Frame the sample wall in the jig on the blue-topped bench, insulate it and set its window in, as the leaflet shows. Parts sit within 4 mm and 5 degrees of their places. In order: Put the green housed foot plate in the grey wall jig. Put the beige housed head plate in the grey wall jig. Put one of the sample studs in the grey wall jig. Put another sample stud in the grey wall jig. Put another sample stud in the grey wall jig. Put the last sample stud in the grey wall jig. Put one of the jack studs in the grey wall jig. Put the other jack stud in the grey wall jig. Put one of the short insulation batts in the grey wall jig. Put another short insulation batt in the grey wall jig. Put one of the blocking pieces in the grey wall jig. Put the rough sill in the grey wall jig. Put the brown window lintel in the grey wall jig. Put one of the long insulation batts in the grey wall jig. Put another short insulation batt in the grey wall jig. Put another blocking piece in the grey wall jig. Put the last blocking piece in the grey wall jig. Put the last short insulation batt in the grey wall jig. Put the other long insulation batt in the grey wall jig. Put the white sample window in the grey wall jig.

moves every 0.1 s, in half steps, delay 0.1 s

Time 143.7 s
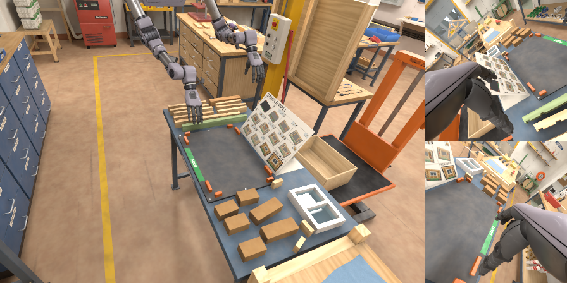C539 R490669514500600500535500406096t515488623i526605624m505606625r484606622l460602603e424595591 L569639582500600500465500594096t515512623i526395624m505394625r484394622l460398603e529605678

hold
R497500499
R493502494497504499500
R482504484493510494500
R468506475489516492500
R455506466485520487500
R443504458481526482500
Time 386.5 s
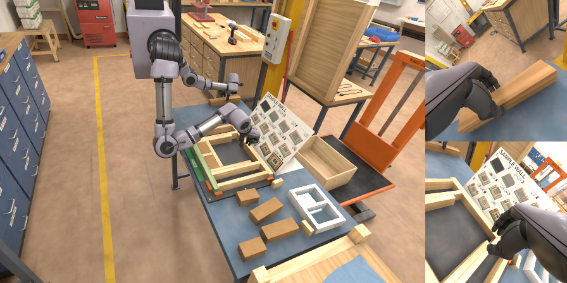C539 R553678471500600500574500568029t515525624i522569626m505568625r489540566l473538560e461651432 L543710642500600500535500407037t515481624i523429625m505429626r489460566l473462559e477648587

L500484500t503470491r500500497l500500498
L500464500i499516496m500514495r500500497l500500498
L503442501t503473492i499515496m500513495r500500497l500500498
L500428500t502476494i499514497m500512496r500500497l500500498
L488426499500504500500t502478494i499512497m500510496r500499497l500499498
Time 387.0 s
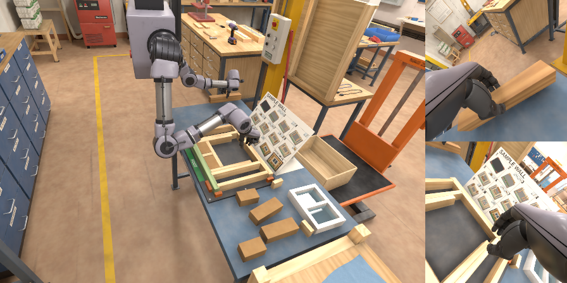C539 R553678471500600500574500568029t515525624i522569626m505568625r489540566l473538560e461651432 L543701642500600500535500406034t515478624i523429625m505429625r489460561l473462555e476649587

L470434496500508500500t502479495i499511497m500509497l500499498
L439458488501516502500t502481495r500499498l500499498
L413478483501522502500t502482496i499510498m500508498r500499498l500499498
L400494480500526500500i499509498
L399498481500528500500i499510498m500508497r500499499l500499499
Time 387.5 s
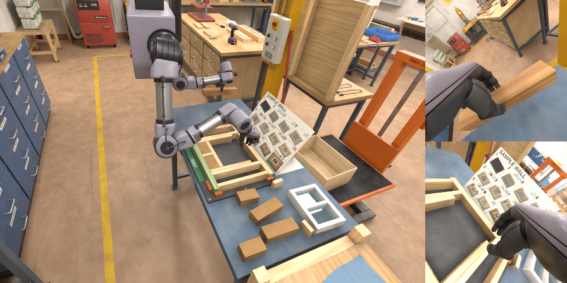C539 R553678471500600500574500568029t515525624i522569626m505568625r489540566l473538560e462651432 L529689639500600500523500403034t515478624i523429625m505429625r488458557l472461552e463654584

L400498480500528500500r500499499
L400500480500528500500
L401500482500528500500
L404498483499526503500
L418498485499522503500
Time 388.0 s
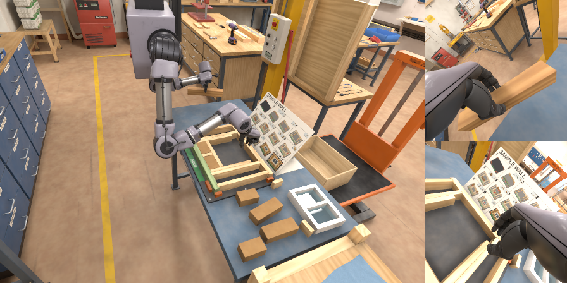C539 R553678471500600500574500568029t515525624i522569626m505568625r489540566l473538560e462651432 L502689633501600500497500400034t515479624i523429625m505429625r488457556l472460551e429658580

L439500488500516500500
L469500495500508500500
hold
hold
hold
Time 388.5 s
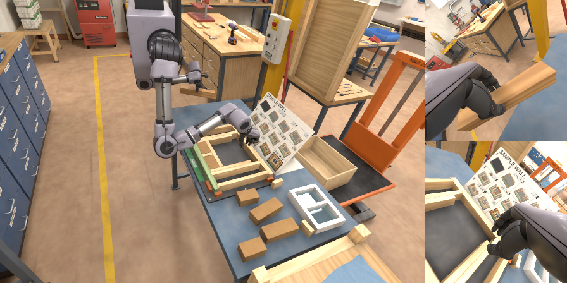C539 R553678471500600500574500568029t515525624i522569626m505568625r489540566l473538560e461651432 L491689631500600500487500401034t515479624i523429625m505429625r488457556l472460551e411655580

L500498500
hold
L500498500 B500500498
B499499492
B498498482
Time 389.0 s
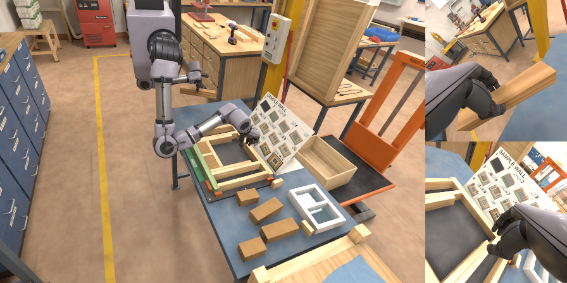C539 R553678470500600500574500567029t515525624i522569626m505568625r489540566l473538560e461651432 L492689631500600500487500401034t515479624i523429625m505429625r488457556l472460551e412655580

B497498472
Lt503481496m500508498 B496497463
B495496455
B494495447
B494495440
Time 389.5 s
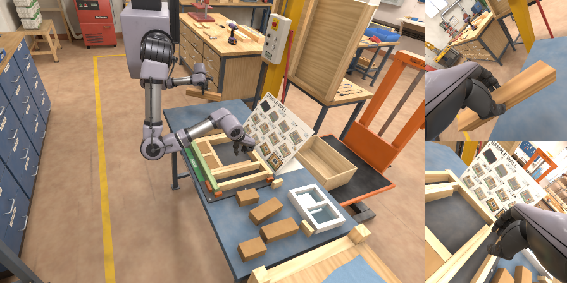C539 R544678454500600500582500557029t515525624i522569626m505568625r489540566l473538560e450651428 L504689622500600500474500403034t515478624i523429625m505429625r488457556l472460551e417655581

B493495434
Lt502483496 B492494428
B492494425
B491493421
Lm500507498 B491493417
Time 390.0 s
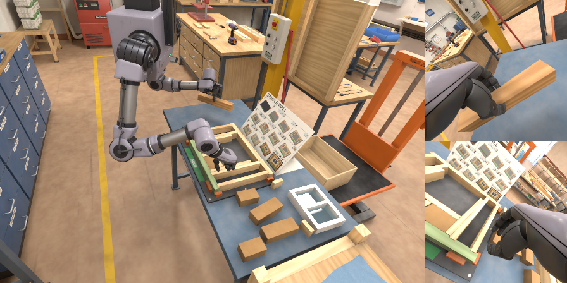C539 R520678426500600500594500534029t515525624i522569626m505568625r489540566l473538560e424651424 L524689598500600501450500413034t516478624i523429625m505429625r488457556l472460551e430655581

Li499510498 B491493417
B491494417
B491494419
B491493421
B492493422
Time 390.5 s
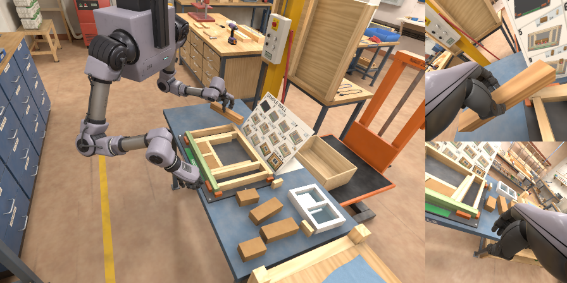C539 R483678402500600500600500504029t515525624i522569626m505568625r489540566l473538560e391651430 L540689565500600501426500432034t516478624i523429626m505429626r488457556l472460551e444655577

B492494426
B492495432
B493495439
B495495447
B496496454
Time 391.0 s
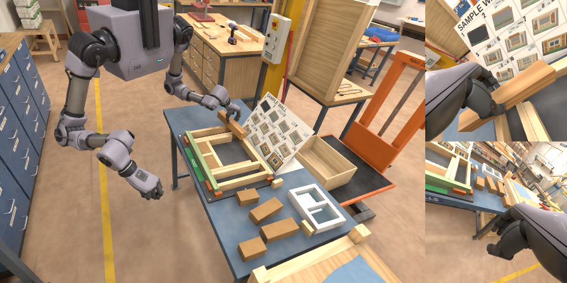C539 R448678391500600500598500479029t515525624i522569626m505568625r489540566l473538560e365651442 L544689534500600501412500453034t516478624i523429626m505429626r488457556l472460551e455655570

B496497463
B497498471
Lt501484497 B498498480
B499499490
hold
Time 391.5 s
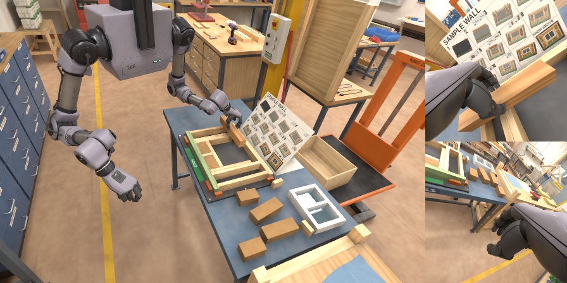C539 R433678389500600500595500468029t515525624i522569626m505568625r489540566l473538560e354651450 L544689521500600501407500463035t516478624i523429626m505429626r488457556l472460551e460655566

hold
hold
hold
hold
hold
L514498482501500497500
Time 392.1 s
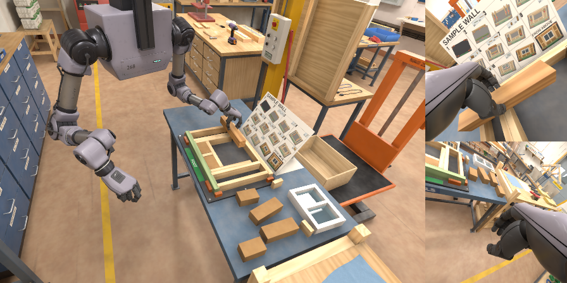C539 R432678389500600500595500468029t515525624i522569626m505568625r489540566l473538560e354651450 L544689520500600500407500464035t515479625i523429626m505429626r488457556l472460551e460655566

L527498463
L544500442502502495500t502485497i499508498m500506498
L553500433503502492500
L554502431503500492500
L546504439501500493500t501484497i499509498
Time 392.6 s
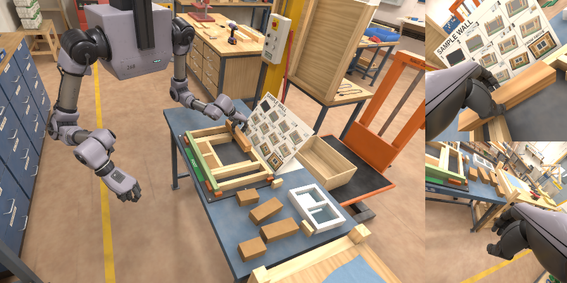C539 R432678389500600500595500468029t515525624i522569626m505568625r489540566l473538560e354651450 L552690510504600502407504464035t515479625i523429625m505429626r488457556l472460551e466658553

L532512459502502495500t501484496
L517518479
L506512493499500498500
hold
Lt502482496i499510497m500507497
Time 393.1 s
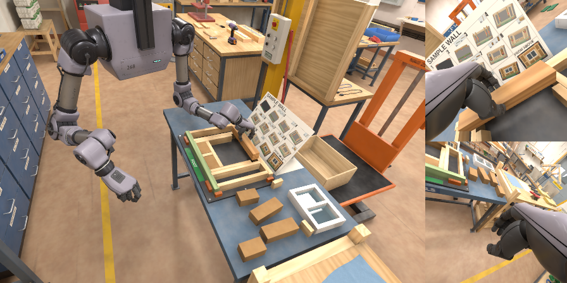C539 R432678389500600500595500468029t515525624i522569626m505568625r489540566l473538560e354651450 L560692500507600504407508465035t515479624i523429625m505429626r488457556l472460551e471659543

L500500500m500508497
hold
L500508500499500498500t502480496i499511498
L500514500500500496500t502479495m500509498
L498514501m500509497
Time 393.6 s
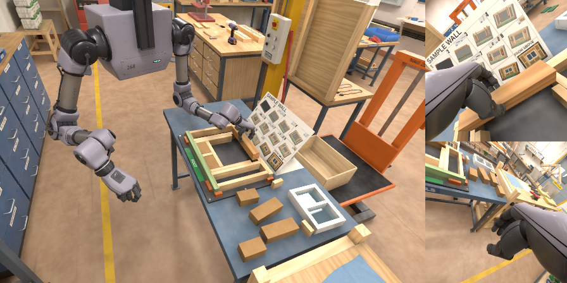C539 R432678389500600500595500468029t515525624i522569626m505568625r489540566l473538560e354651450 L560693500508600503407508465034t515479624i523430625m505429625r488457556l472460551e471659543

L499510498
L503506496t502481495m500508497
L502502495t502482496i499510498
Lt502483496m500507498
L497500499
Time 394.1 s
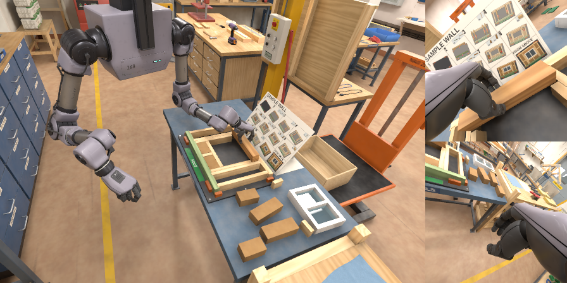C539 R432678389500600500595500468029t515525624i522569626m505568625r489540566l473538560e354651450 L560696500510599503407510465034t515479624i523429625m505429625r488457556l472460551e470659543

L496500500
L496500500t502484497
L500502500498498505500i499509498
L505506502496498511500m500506498
L508510503496500511500
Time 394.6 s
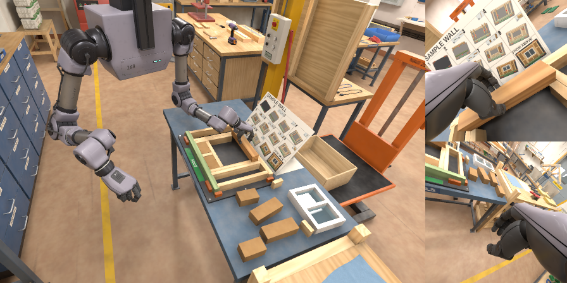C539 R432678389500600500595500468029t515525624i522569626m505568625r489540566l473538560e354651450 L559697500508600502407509464035t515479625i523429626m505429626r488457556l472460551e470659543

L506512504496500511500
L504508503
L503502501
hold
Lt502485497
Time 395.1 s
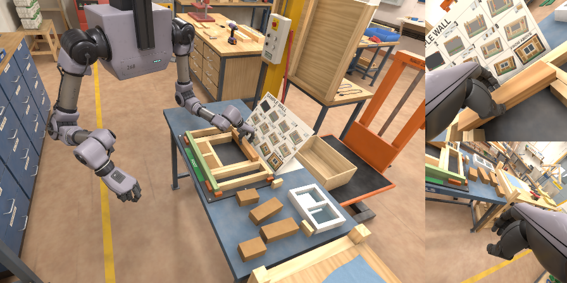C539 R432678389500600500595500468029t515525624i522569626m505568625r489540566l473538560e354651450 L560699500501600500407501464035t515479625i523429626m505429626r488457556l472460551e474658544

L500500500
L500512500
L500522500
L500522500
L500512500
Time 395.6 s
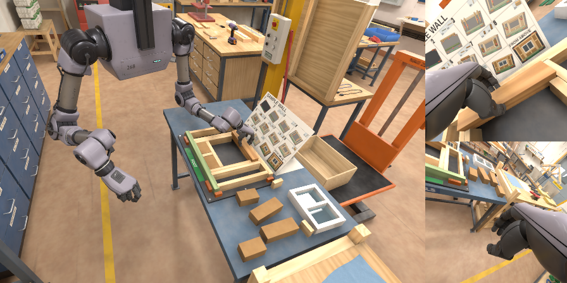C539 R432678389500600500595500468029t515525624i522569626m505568625r489540566l473538560e354651450 L560702500501600500407501464035t515479625i523429626m505429625r488457556l472460551e473659544

L499506503
L499502503
hold
hold
L500494500
L500490500
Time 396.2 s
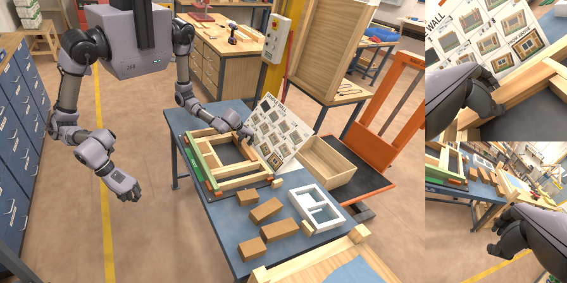C539 R432678389500600500595500468029t515525624i522569626m505568625r489540566l473538560e354651450 L560704500501600500407501464035t515479625i523429626m505429625r488457556l472460551e473659544

hold
hold
L500502500
L500506500
hold
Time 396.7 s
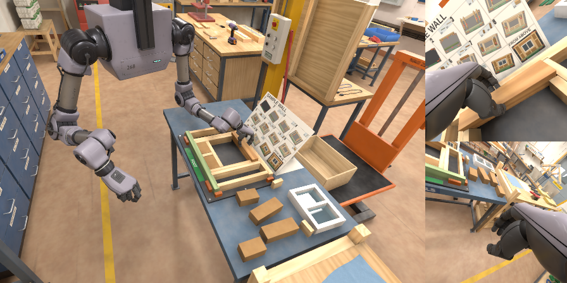C539 R432678389500600500595500468029t515525624i522569626m505568625r489540566l473538560e354651450 L560703500501600500407501464035t515479625i523429626m505429625r488457556l472460551e473659544

hold
hold
L500502500t501492499i500505499m500503499
Lt499500500i500501500m500501500
Lt500501500i500499500m500499500
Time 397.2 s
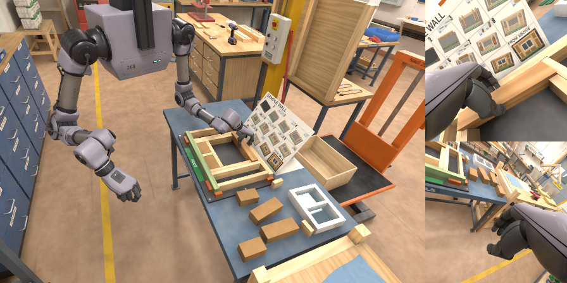C539 R432678389500600500595500468029t515525624i522569626m505568625r489540566l473538560e354651450 L560704500501600500407501464035t515479625i523429626m505429625r488457556l472460551e473659544

L500500500
Lt501500500i500499500m500499500
L500498500t500502500i500496500m500497500r500501502l500501502
L500490500t500505500i501493500m500494500r500501505l500501504
L500482500r500502506l500501504
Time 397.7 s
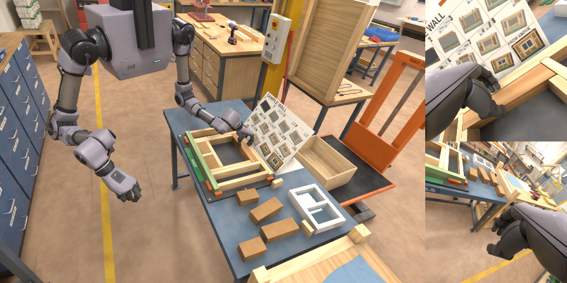C539 R432678389500600500595500468029t515525624i522569626m505568625r489540566l473538560e354651450 L560704500501600500407501464039t515481625i523427626m505427626r488458556l472460552e473659544

L500472500r500502506l500501505
L500466500501500502500r500501505l500501504
L502478499l500501503
L502492499r500500502
Ll500500501
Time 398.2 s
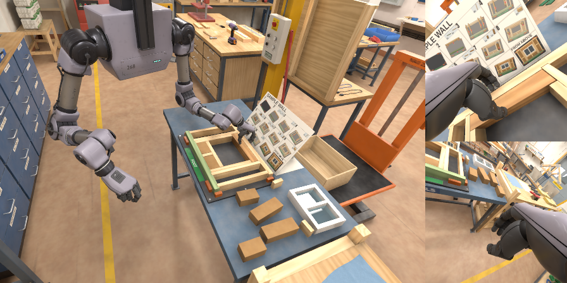C539 R433678389500600500595500468029t515525624i522569626m505568625r489540566l473538560e354651450 L560697500501600500407501464049t515485625i523421626m505422626r489460565l473462559e474658544

hold
Lt500501500i500499500m500498500
L500496500t500504500i500496500m500495500
L500492500t500507500i501493500m500492500
hold
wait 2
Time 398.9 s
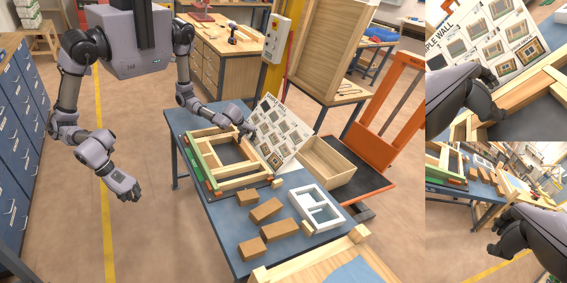C539 R432678389500600500595500468029t515525624i522569626m505568625r489540566l473538560e354651450 L560696500501600500407501464061t515491625i524415626m505415626r489460566l473462559e474658543

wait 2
B500502495
B501505485
B502509473
B502513462
B502516453
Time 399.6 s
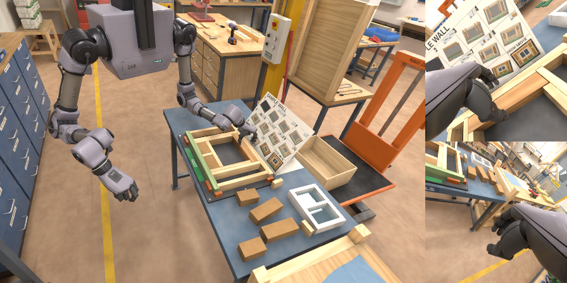C539 R429678390500600500593500464029t515525624i522569626m505568625r489540566l473538560e353651454 L561696495501600500405501468063t515492625i524414626m505414625r489460566l473462559e477658542

B503519444
B504522436
B505524430
B505525425
B506527421
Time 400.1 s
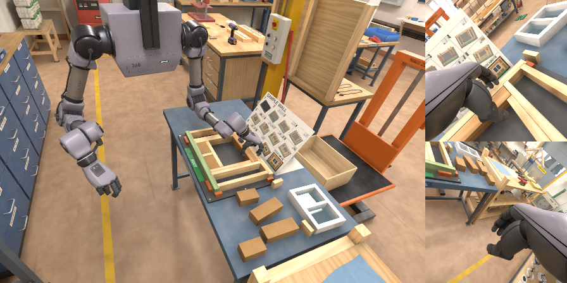C539 R412678396500600500584500445029t515525624i522569626m505568625r489540566l473538560e352651475 L564696471501600500401501488063t515492625i524414626m505414625r489460566l473462559e492658535

B506527420
B506527420
B505527420
B505525424
B505524429
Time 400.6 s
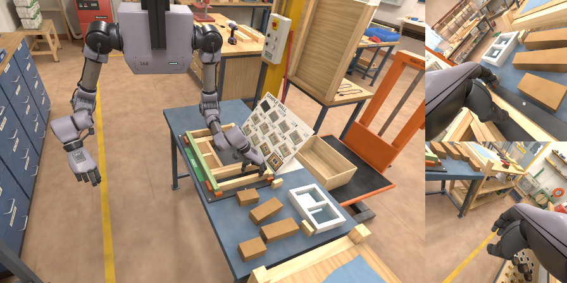C539 R392678410500600500564500423029t515525624i522569626m505568625r489540566l473538560e357651503 L559696437501600500402501518063t515492625i524414626m505414625r489460566l473462559e508658519

B504522434
B504520442
L499500503501500502500 B503517451
B502514459
B501510468
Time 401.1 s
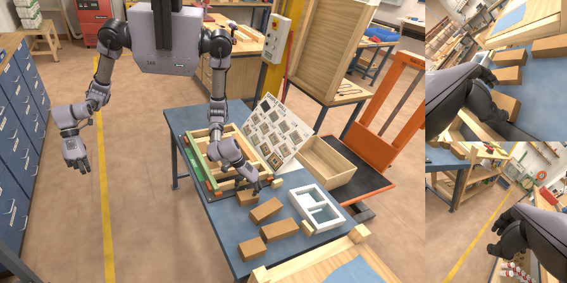C539 R379678424500600500544500410029t515525624i522569626m505568625r489540566l473538560e367651523 L548696413500600500408500540063t515492625i524414626m505414625r489460566l473462559e518658504

L500500500 B501506480
hold
hold
hold
hold
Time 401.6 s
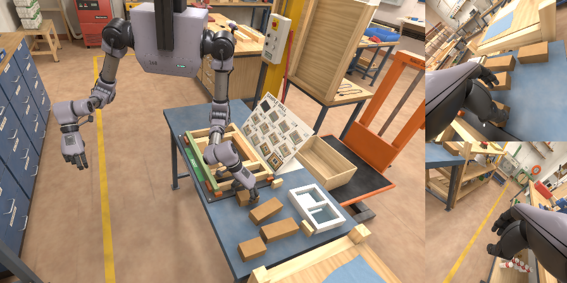C539 R376678429500600500538500408029t515525624i522569626m505568625r489540566l473538560e371651529 L544696406500600500411500546063t515492625i524414626m505414625r489460566l473462559e520658499

hold
L515500489500508500500
L533500476500518500500
L551498463500528500500
L561500456500534500500
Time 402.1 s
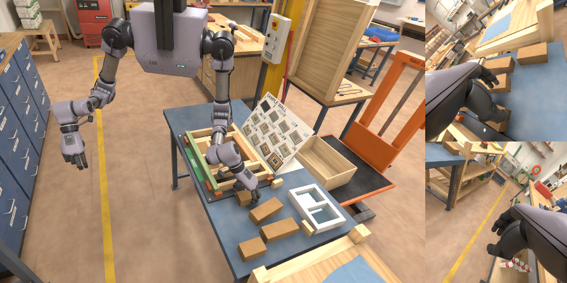C539 R376678429500600500538500408029t515525624i522569626m505568625r489540566l473538560e371651529 L547696404500600500414500552063t515492625i524414626m505414625r489460566l473462559e524658498

L566500452500536500500
L568498451498538501500
L567498449498538501500
L565500450500536500500
L565500450500536500500
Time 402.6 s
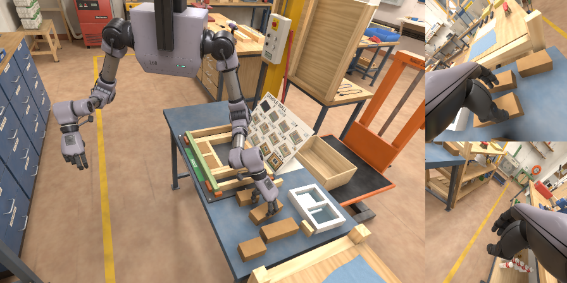C539 R376678429500600500538500408029t515525624i522569626m505568625r489540566l473538560e371651529 L564696392500600501436500577063t515492625i524414626m505414625r489460566l473462559e546652492

L566502452498536501500
L563510455498536501500
L557518460498532501500
L535526475498518501500
L513530490499508498500
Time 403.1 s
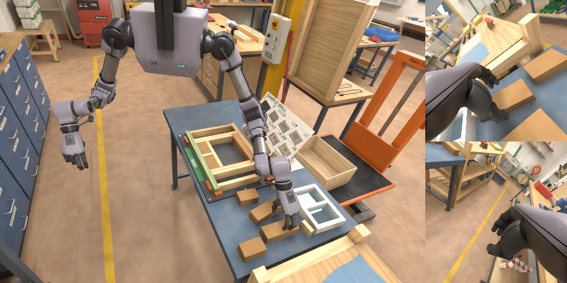C539 R376678429500600500538500408029t515525624i522569626m505568625r489540566l473538560e371651529 L579698380500600501461499592063t515492625i524414626m505414625r489460566l473462559e560644482

L499522498499502498500
L498510501
hold
hold
L500514500
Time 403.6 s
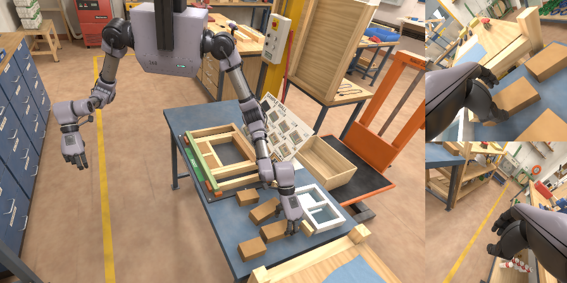C539 R376678429500600500538500408029t515525624i522569626m505568625r489540566l473538560e371651529 L582702378500600500467500594063t515492625i524414626m505414625r489460566l473462559e558644480

L500526500
L498530501
L498526501
L500522500
L502516499
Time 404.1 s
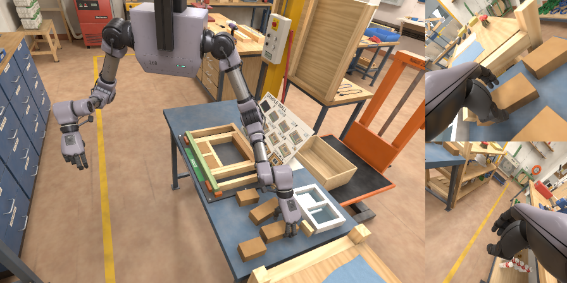C539 R376678429500600500538500408029t515525624i522569626m505568625r489540566l473538560e371651529 L582708378500600500467500594063t515492625i524414626m505414625r489460566l473462559e556645479

L500508500
L501504502
hold
hold
Lt500499500i500501500m500502500
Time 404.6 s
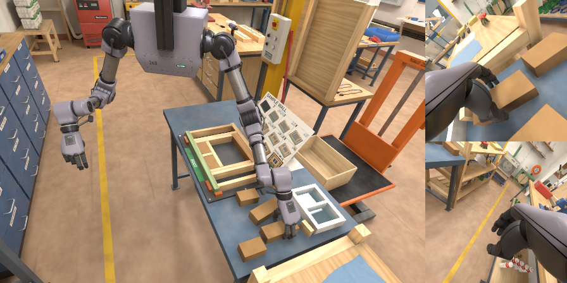C539 R376678429500600500538500408029t515525624i522569626m505568625r489540566l473538560e371651529 L582710378500600500467500594063t515492625i524414626m505414625r489460566l473462559e555645478

Lt500496500i500504500m500505500
Lt500492500i499508500m500505500
Lt500496500i500504500m500505500
Lt500497500i500505500m500505500
Lt500501500i500501500m500501500
Lt501488498i500506499m500505498r500500499l500500499
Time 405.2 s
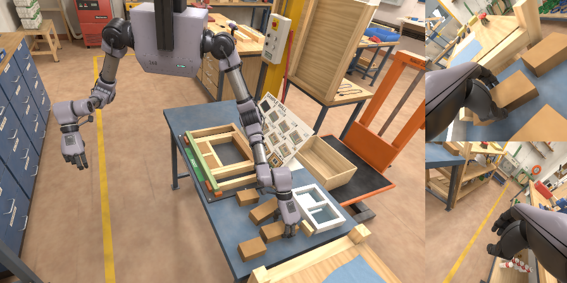C539 R376678429500600500538500408029t515525624i522569626m505568625r489540566l473538560e371651529 L582710378500600500467500594053t515488625i523420626m505420626r489460566l473462559e555645479

Lt502475495i499511498m500510497r500500497l500500497
L500498500t502467492i499515497m500514496
L499482498t502471494m500513497r500500497
L499462498t502472494i499516498m500515497r500500497l500500498
L502442499t503475495i499514498m500514497l500500498
L501432502t503477496i499513499m500512498r500500497l500500498
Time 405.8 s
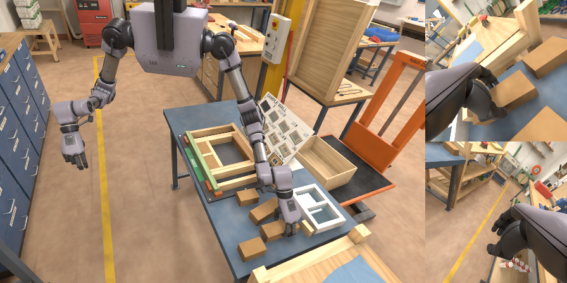C539 R376678429500600500538500408029t515525624i522569626m505568625r489540566l473538560e371651529 L582706378500600500467500594050t514486624i523421625m505421625r489460562l473462556e556645480

L493430512t502480497i499511499m500510498r500499497l500499498
L480438527503500501500t502482497i499510499m500509498l500499498
L464460550504500503500t501483497r500499498l500499498
L450478572504500503500t501484498i499509499m500508499r500499498l500499498
L442494584505500502500
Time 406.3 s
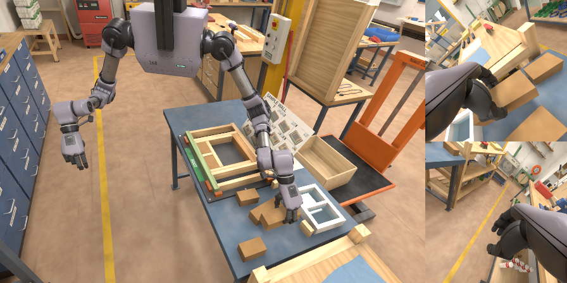C539 R376678429500600500538500408029t515525624i522569626m505568625r489540566l473538560e371651529 L578690384500600501466499594050t515486624i523421626m505421625r488459558l473461553e565641488

L441500582506500504500r500499499l500499499
L441502581506498504500t502482498m500508498r500499499
L440502585505498502500
L440502585505500502500
L440502585506500504500
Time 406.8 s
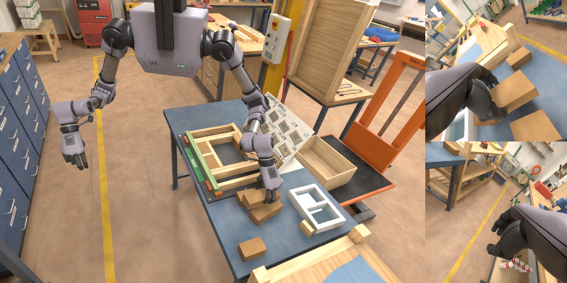C539 R376678429500600500538500408029t515525624i522569626m505568625r489540566l473538560e371651528 L562689406499600505466495594050t515486624i523421626m505421626r488457555l472460551e567641508

L440500583506498504500
L440502585506498504500
L440502583505500502500
L441502582505500502500
L442504580505500502500
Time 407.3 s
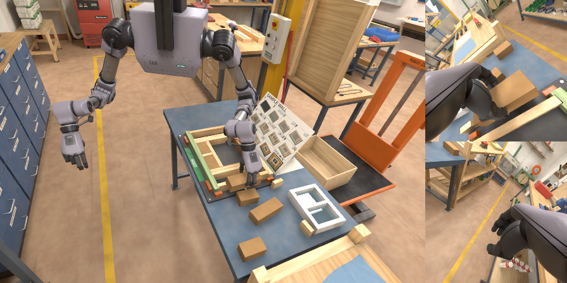C539 R376678429500600500538500408029t515525624i522569626m505568625r489540566l473538560e371651529 L547689428497600509465491593050t515486625i523421626m505421625r488457555l472460551e556644527

L450508572505500502500
L466516549
L484520523503500501500
L494514507
L498504501
